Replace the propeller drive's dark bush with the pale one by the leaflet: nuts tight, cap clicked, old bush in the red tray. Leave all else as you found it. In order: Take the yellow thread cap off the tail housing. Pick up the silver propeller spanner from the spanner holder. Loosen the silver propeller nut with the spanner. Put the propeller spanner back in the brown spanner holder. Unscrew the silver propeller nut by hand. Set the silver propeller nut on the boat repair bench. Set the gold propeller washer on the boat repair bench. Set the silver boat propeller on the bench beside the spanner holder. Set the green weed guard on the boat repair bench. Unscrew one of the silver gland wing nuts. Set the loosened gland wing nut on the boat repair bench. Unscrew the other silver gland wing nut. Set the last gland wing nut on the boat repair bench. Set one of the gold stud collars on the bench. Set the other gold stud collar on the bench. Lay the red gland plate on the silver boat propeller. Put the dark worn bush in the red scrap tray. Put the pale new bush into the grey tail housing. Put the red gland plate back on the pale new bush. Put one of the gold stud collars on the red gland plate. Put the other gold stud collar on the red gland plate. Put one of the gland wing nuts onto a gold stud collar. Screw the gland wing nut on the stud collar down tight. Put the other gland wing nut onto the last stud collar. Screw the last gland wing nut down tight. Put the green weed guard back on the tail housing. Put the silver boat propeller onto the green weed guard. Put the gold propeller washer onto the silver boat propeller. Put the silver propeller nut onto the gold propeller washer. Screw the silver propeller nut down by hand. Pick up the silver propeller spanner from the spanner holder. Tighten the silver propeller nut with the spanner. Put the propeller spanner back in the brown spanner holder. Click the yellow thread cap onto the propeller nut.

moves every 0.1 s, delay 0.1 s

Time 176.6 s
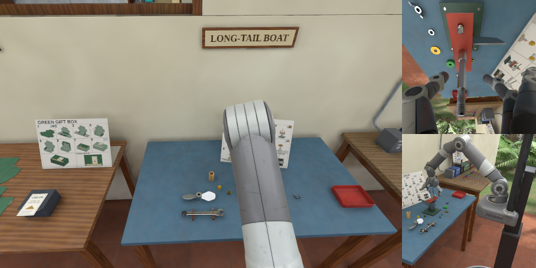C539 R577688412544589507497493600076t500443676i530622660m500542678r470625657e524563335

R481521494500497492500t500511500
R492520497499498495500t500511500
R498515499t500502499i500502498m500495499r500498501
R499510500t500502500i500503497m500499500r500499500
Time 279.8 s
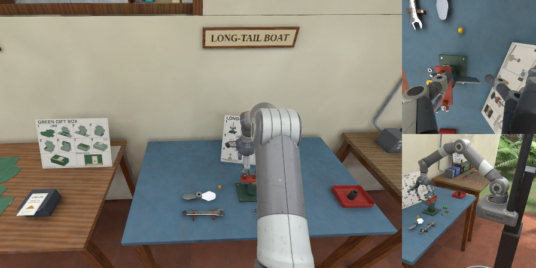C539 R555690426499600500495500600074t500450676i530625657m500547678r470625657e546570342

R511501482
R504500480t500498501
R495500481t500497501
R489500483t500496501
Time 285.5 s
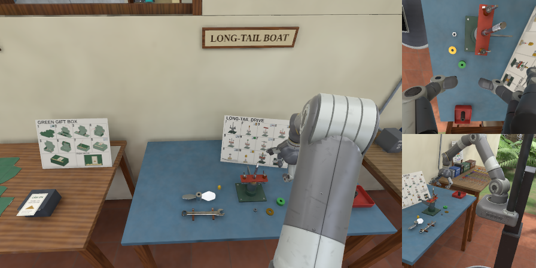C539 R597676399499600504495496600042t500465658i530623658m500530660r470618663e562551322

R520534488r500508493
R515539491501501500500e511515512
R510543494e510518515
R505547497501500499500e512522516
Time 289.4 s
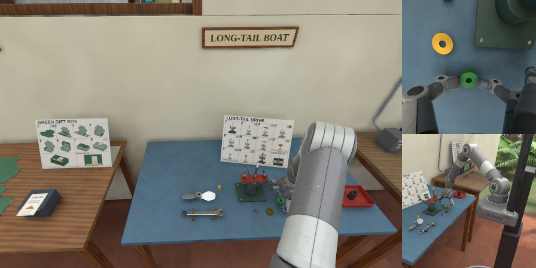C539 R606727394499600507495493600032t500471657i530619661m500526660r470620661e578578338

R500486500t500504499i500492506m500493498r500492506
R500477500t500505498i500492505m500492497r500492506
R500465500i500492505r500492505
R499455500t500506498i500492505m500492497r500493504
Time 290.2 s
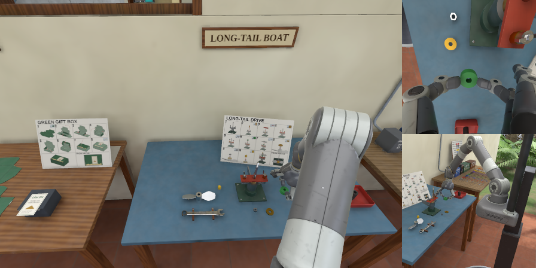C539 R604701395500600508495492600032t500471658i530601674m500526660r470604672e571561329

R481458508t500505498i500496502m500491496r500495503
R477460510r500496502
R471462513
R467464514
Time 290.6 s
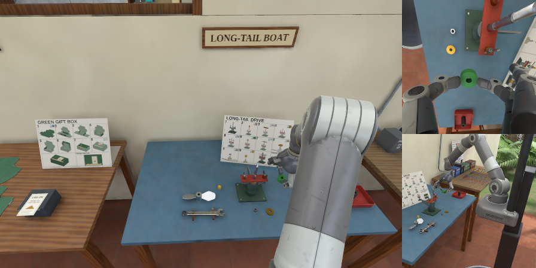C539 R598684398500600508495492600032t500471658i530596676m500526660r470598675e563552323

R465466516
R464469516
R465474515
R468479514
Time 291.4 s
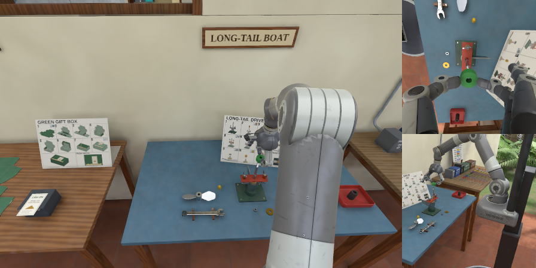C539 R571662409500600507495493600032t500471658i530595677m500526660r470595676e549547320

R500506500
hold
hold
R500500500
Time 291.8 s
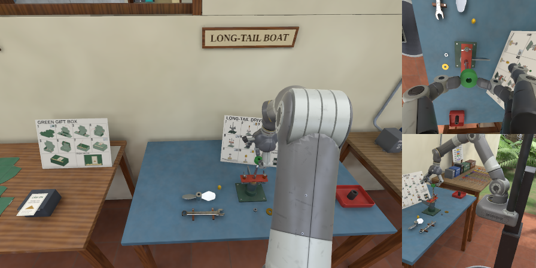C539 R569665410499600507495493600032t500471658i530594677m500526660r470595676e549548321

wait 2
R500500499499499500500
R500501499497499500500
R500503499
R500506500
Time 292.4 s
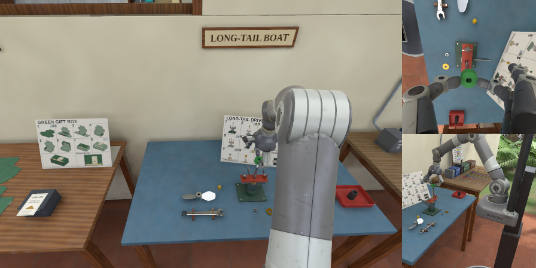C539 R569665409499600505494495600032t500471658i530594677m500526660r470595676e549548322

R500510500
R500513500
R500514500
R500514500
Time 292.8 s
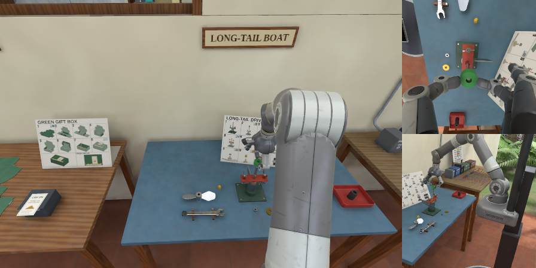C539 R569669409499600504494496600032t500471658i530594677m500526660r470595676e550550324

R499514499
R499515500
R500520500
R500525500
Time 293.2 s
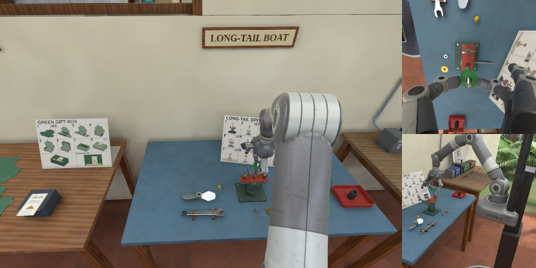C539 R569676409499600504495496600031t500471658i530594677m500526660r470595676e550552326

R499523500
R500518500
R500511500
R500507500
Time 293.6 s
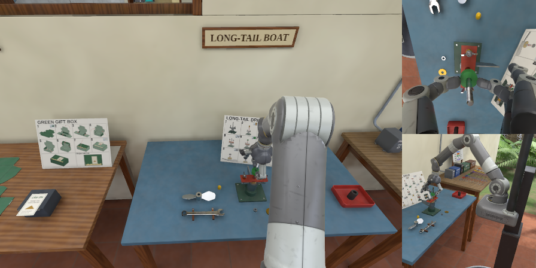C539 R569685409499600504495496600031t500471658i530594677m500526660r470595676e551556330

hold
hold
R500501500
hold
hold
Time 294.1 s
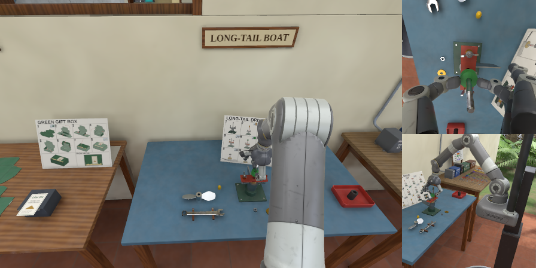C539 R569687409499600505495495600032t500471658i530594677m500526660r470595676e551557331

Rt500502499m500495498
R500500500t500500501m500499500
Rt500498500m500502500
R500498500t500497500m500503500
R500493499t500495500m500505500
R499488499i500511494m500505500r500511494
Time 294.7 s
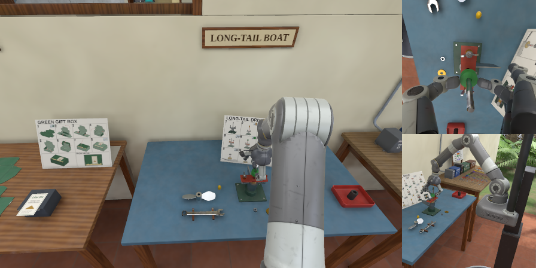C539 R569687409499600504495495600035t500469658i530594677m500528660r470595676e551557331

R496483499i500517491r500517491
R492481499500499500500i500521487r500517490
R485487499500498500500i500516489r500516489
R476495497500497500500i500514489r500514489
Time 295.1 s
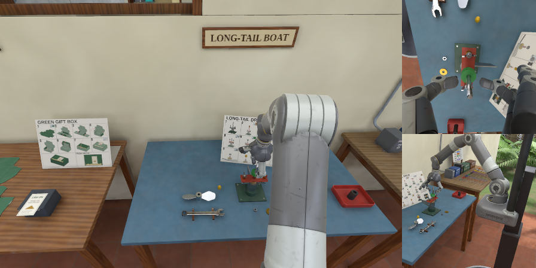C539 R567679409499600505493495600042t500466658i530612667m500532660r470611668e550553328

R466505496500496500500
R459513495500495500500i500507495r500507495
R456520495500494500500r500504497
R455523495500493500500
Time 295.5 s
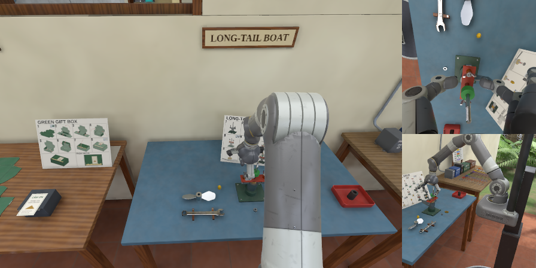C539 R551683407499600505487495599043t500466658i530624657m500532660r470624657e544552326

R455524494500492500500
R456524495501492500500r500501499
R457524495501492500500
R457524495501492500500
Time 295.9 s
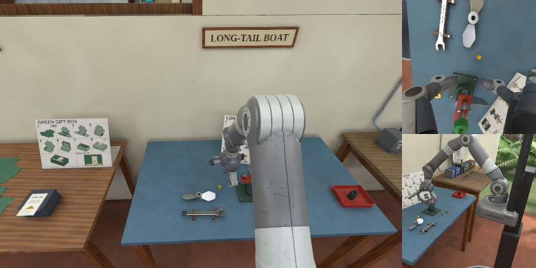C539 R531694404499600505475495597043t500466658i530625657m500532660r470623659e536555330

R456524494501493500500
R456525494501493501500
R457525495501493501500
R460526495500494500500
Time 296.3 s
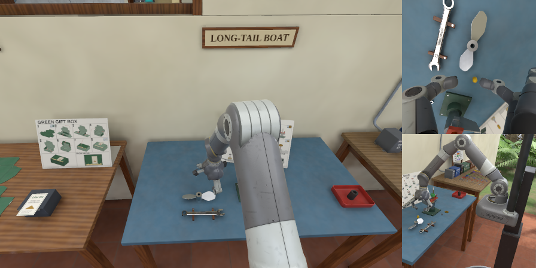C539 R512705402498600506464494593043t500466658i530625657m500532660r470623659e528560334

R466527496500495500500
R474526497501496501500
R485520498
R494512499
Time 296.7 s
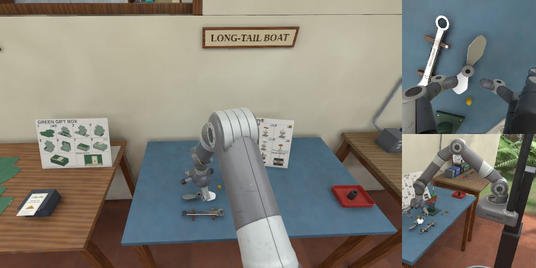C539 R499716400497600506458494590043t500466658i530625657m500532660r470623659e519568338

R499506500
R500502500500499500500
hold
hold
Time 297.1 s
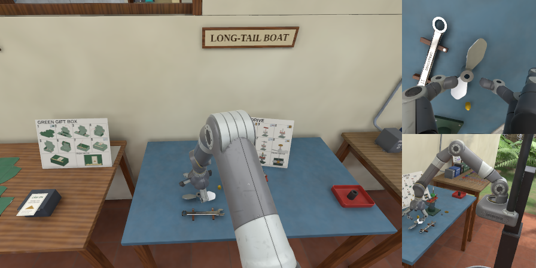C539 R498719400497600506457493590043t500466658i530625657m500532660r470623659e518571339

hold
R501505499
R501511499
R500515499
R500514500
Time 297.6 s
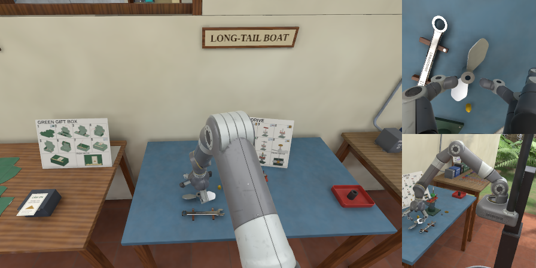C539 R498721400497600506457493590043t500466658i530625657m500532660r470623659e518572340

R500511500
R501507500
R500503500
R500501500
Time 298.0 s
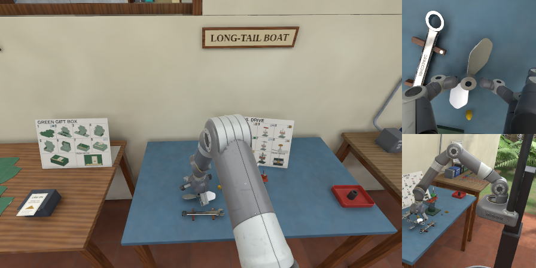C539 R498726400497600506457493590043t500466658i530625657m500532660r470623659e517575342

hold
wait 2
Rt500507500m500495500
hold
Rm500495500
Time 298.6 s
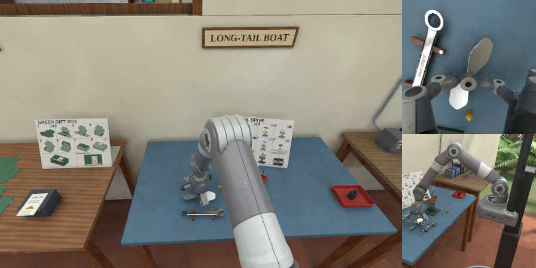C539 R498726400497600506457493590042t500466658i530625657m500531660r470623659e517576342

Rt500504500m500495500
Rm500495500
Rt500497500m500495500
Rt500497499m500495500
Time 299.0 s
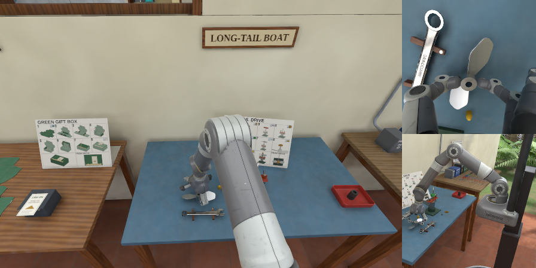C539 R498726400497600506457493590029t500472659i530625657m500525660r470623659e517576342

Rt500500499m500498499
Rt500504498i500497502m500495497r500499501
Rt500507497i500493506m500491495r500495504
R500499500t500508497i500493506m500490495r500491507
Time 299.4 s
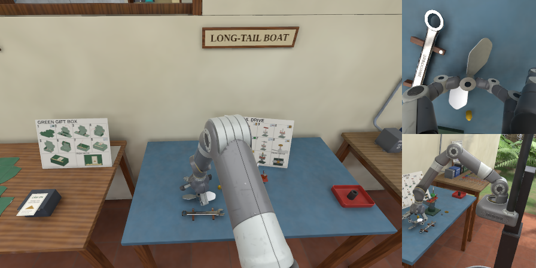C539 R498726400497600506457493590027t500471658i530624658m500522660r470623659e517576342

R500496500t500508497i500492506m500489495r500491507
R501488500i500492506r500492506
R502478499i500492506m500489496r500492505
R508470498i500492505r500492505
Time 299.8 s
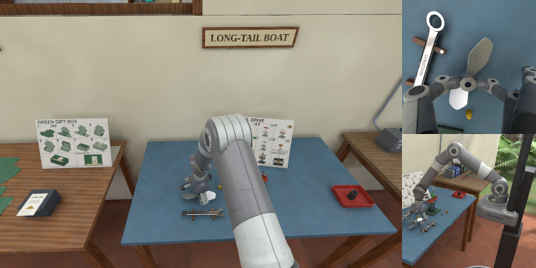C539 R498724400497600506457493590024t500473657i530614665m500521659r470613666e518574341

R519464494i500492505r500492505
R530462492i500492505r500492505
R537463490i500492505r500493504
R539465490
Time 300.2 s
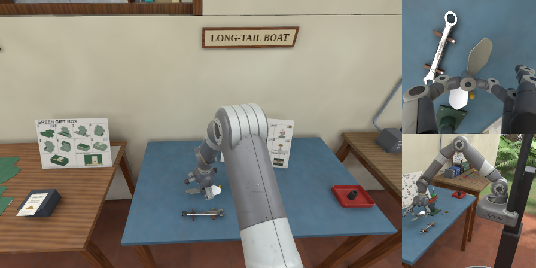C539 R504711398497600507457493590024t500473658i530606671m500520660r470605671e524562334

R540466491
R541466492
R542465495r500498501
R542464500
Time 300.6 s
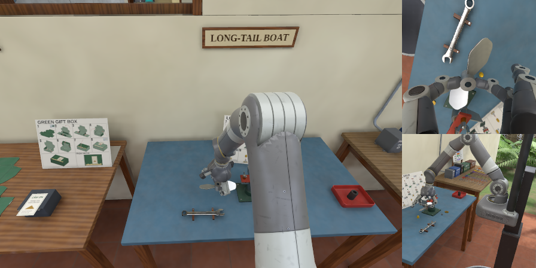C539 R523694394497600507457492590024t500473658i530600675m500520660r470600675e535550325

R542465504
R541465509
R540465513
R539466516
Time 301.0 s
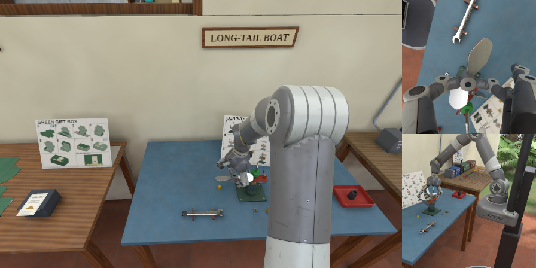C539 R542678395497600507457492590024t500473658i530599675m500520660r470598675e544544317

R538466519
R537468521
R536472521
R530481518
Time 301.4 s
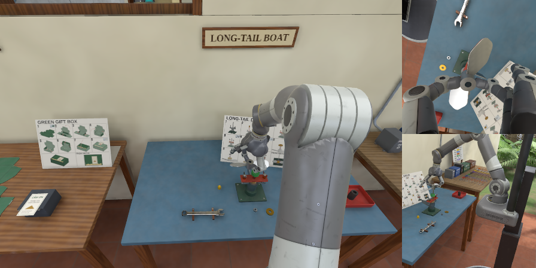C539 R559663404497600506457493590024t500473658i530599675m500520660r470598675e550543315

R523493513
R514503508
R506509504
R500509501
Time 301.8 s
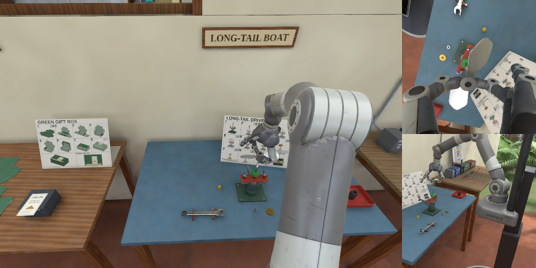C539 R569659410497600506457493590024t500473658i530599675m500520660r470598675e554547318

R499504500
hold
R500500499
hold
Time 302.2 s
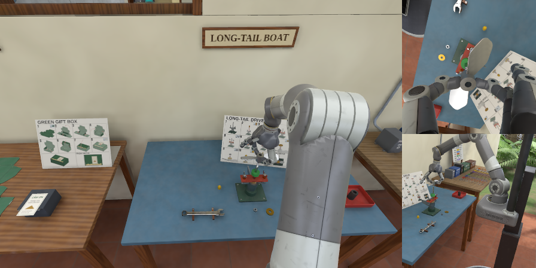C539 R569662410497600506457493590024t500473658i530599675m500520660r470598675e554547320

hold
hold
R499502500499500501500
R499506500498499501500
R499507500498499501500
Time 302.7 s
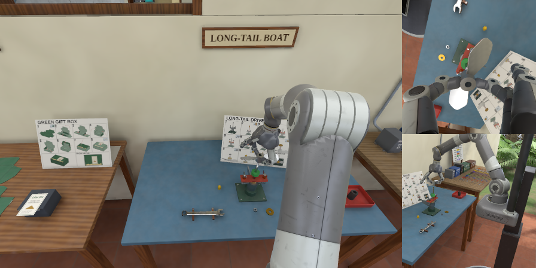C539 R569662410496600506457493590024t500473658i530599675m500520660r470598675e555548320

R499506500
R500505500
R500506500
R500511500
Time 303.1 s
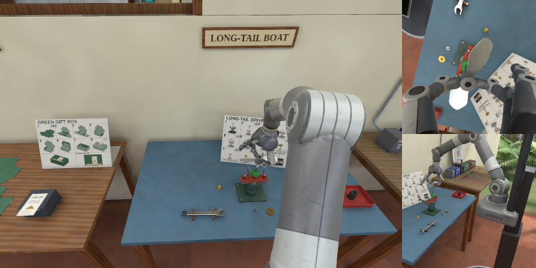C539 R569665410495600504457495590024t500473658i530599675m500520660r470598675e555549322

R500516499
R500515499
R500512500
R500514500
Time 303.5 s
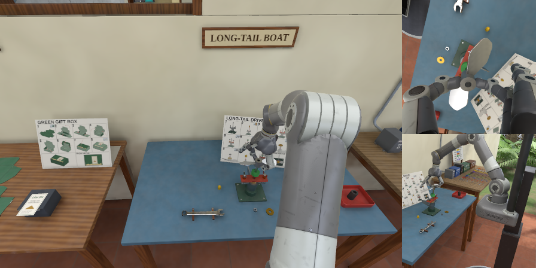C539 R569671410495600504457495590024t500473658i530599675m500520660r470598675e556551324

R500517500
R500519500
R500516500
R499511499
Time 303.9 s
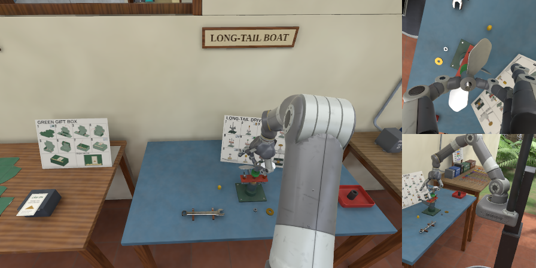C539 R569678410495600503457495590024t500473657i530599675m500521660r470598675e556554327

R499507500
R499503500
hold
hold
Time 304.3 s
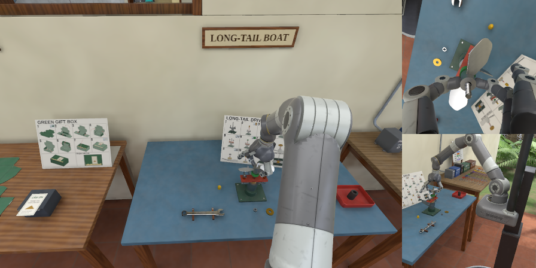C539 R569682410495600504457495590024t500473657i530599675m500520660r470598675e557556328

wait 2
Rt500504499m500494498
Rt500499500m500499500
Rt500498500m500501500
R499497500t500497500m500503500
R499492499t500497500m500504500
R500486499500501500500t500493501i500507496m500509499r500508496
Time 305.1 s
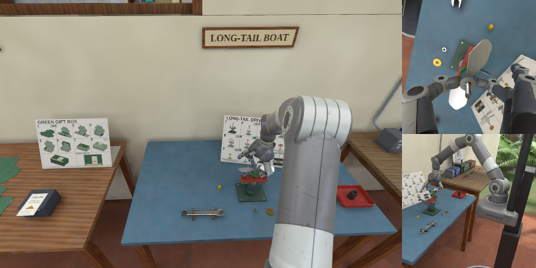C539 R569681410495600504457495590029t500470658i530599675m500523660r470598675e557555328

R502477498500505500500t500494500i500514491m500508500r500515491
R504471496500510500500t500498500i500515491r500516490
R506470491500514500500i500514490r500513491
R510474485500516499500i500513490r500512490
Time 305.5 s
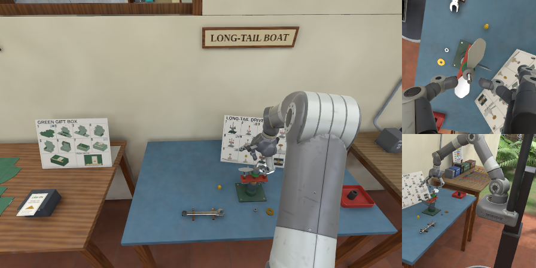C539 R570671408496600505466494594042t500466658i530613667m500531660r470612667e555551324

R515482478500519499500i500510492r500510492
R519491472500522500500i500507494r500508493
R523500466500527500500
R526507462500531500500
